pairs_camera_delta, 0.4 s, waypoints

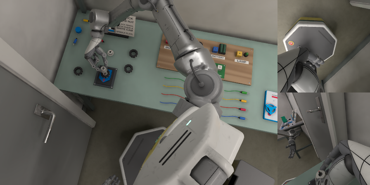R -182 -121 1098, 43 77 48, -83 54 -12, 10, tips 15 29 134, 18 63 135, 7 49 67, -11 46 61. L -134 428 1115, 63 -75 21, -12 -36 -92, 104, tips 9 10 133, 25 -112 135, 6 -113 135, -11 -113 131. Base. Camera 1920, 1 -28 -96

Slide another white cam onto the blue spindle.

R: position x=+0 y=+7 z=+25 rotation rx=+0.1 ry=+0.0 rz=+0.1 grip=-10 thumb thumb_x=+2 thumb_y=+15 thumb_z=-4 index index_x=+2 index_y=-14 index_z=-5 middle middle_x=+0 middle_y=+0 middle_z=+0 ring ring_x=+0 ring_y=-1 ring_z=+1 | L: middle middle_x=+0 middle_y=+0 middle_z=+0 | base forward=+0 left=+0 turn_left=+0.0
